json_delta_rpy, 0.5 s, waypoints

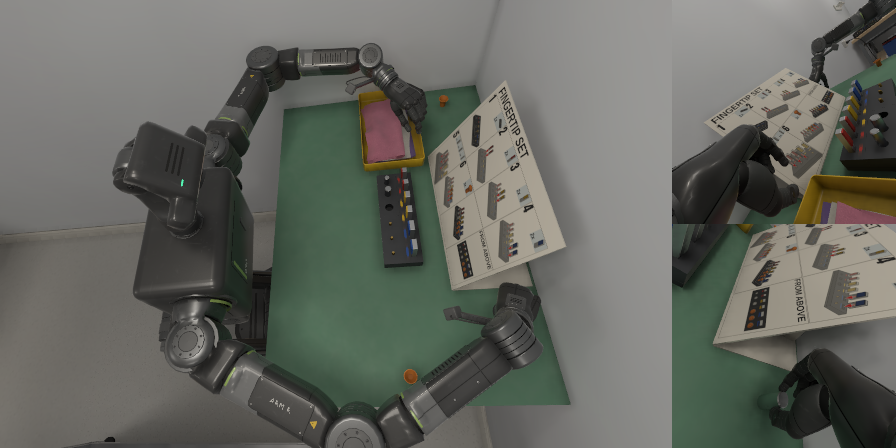R 678 -197 48, 18 -11 -98, 49 87 0, 11, tips 15 28 124, 15 64 126, 6 43 74, -10 40 66, -21 39 59. L 570 318 114, 28 -42 -87, -48 72 -50, 14, tips 15 -26 124, 15 -68 126, 6 -43 74, -10 -40 66, -21 -39 60. Base. Camera 394 -324 846, -9 46 -89, 99 -9 -14

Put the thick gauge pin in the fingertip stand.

{"right": {"position": {"x": 0.3, "y": 0.4, "z": -0.2}, "grip": 0.00, "thumb": {"thumb_x": 1.0, "thumb_y": 13.4, "thumb_z": -3.5}, "index": {"index_x": 2.3, "index_y": -15.4, "index_z": -4.2}, "middle": {"middle_x": 0.0, "middle_y": 0.0, "middle_z": -3.0}, "ring": {"ring_x": 0.0, "ring_y": 0.0, "ring_z": -3.0}, "little": {"little_x": 0.5, "little_y": 0.5, "little_z": -2.5}}, "left": {"position": {"x": -0.4, "y": -0.2, "z": 0.5}, "rotation": {"roll": 0.0, "pitch": -0.1, "yaw": 0.5}, "grip": 0.16, "thumb": {"thumb_x": -0.1, "thumb_y": 0.2, "thumb_z": 0.0}, "index": {"index_x": -0.5, "index_y": 0.9, "index_z": 0.0}, "middle": {"middle_x": -0.1, "middle_y": -0.1, "middle_z": -0.3}, "ring": {"ring_x": -0.1, "ring_y": -0.3, "ring_z": -1.5}, "little": {"little_x": 0.3, "little_y": -0.1, "little_z": 0.1}}, "base": {"forward": -0.3, "left": 0.0, "turn_left": 0.0}}
